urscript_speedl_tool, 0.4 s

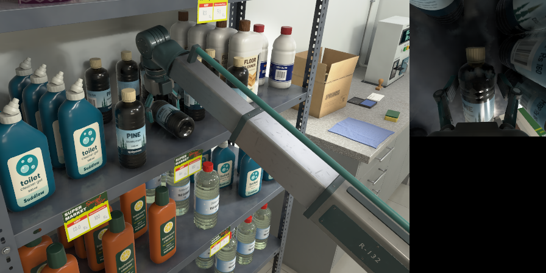R -108 457 1012, 7 98 19, 81 -17 57, 78. Base. Camera 1756, 2 46 89, 100 -3 0

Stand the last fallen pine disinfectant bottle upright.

speedl(in_tool([0.000, 0.000, 0.000, 0.01, 0.00, 0.00]), a=5)
rq_move(180)
set_base([0.000, 0.000, 0.000])
